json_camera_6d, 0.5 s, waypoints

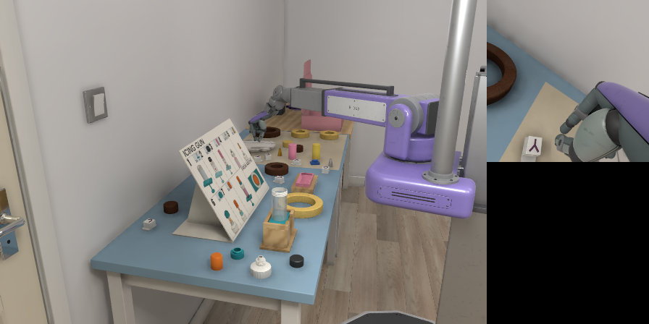R 61 -104 1865, 2 95 31, -92 -11 38, 0, tips 15 39 122, 17 55 121, 7 37 86, -9 32 79, -18 32 70. Base. Camera 597, -2 -95 -32
{"arm": {"position": [0.061, -0.104, 1.865], "rotation": [-0.399, 0.294, -0.868, -0.917, -0.110, 0.384], "gripper": 0.000, "thumb": [0.015, 0.039, 0.122], "index": [0.017, 0.055, 0.121], "middle": [0.007, 0.037, 0.086], "ring": [-0.009, 0.032, 0.079], "little": [-0.018, 0.032, 0.070]}, "base": [0.000, 0.000, 0.000]}

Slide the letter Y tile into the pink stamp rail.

{"arm": {"position": [0.065, -0.095, 1.859], "rotation": [-0.799, 0.205, -0.565, -0.601, -0.245, 0.761], "gripper": 0.017, "thumb": [0.015, 0.022, 0.122], "index": [0.015, 0.073, 0.122], "middle": [0.007, 0.037, 0.086], "ring": [-0.009, 0.032, 0.078], "little": [-0.017, 0.032, 0.071]}, "base": [0.000, 0.000, 0.000]}
